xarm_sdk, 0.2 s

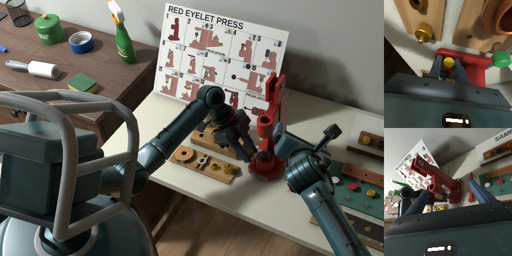R 570 -96 1048, 74 48 -47, 30 -86 -41, 100. L 605 76 844, 10 -52 -85, 98 19 0, 29. Base. Camera -99 -454 1877, 48 51 -72, 65 -75 -10
right.set_servo_cartesian([570.3, -95.8, 1048.0, -139.2, -51.5, -14.7])
right.set_gripper_position(773)
left.set_servo_cartesian([604.6, 75.9, 844.5, -179.8, 32.0, 100.8])
left.set_gripper_position(226)
base.move(0.0, 0.0, 0.0)

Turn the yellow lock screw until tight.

right.set_servo_cartesian([569.9, -95.8, 1048.4, -139.2, -51.5, -14.7])
left.set_servo_cartesian([605.1, 75.5, 863.3, -179.8, 32.0, 100.8])
left.set_gripper_position(220)
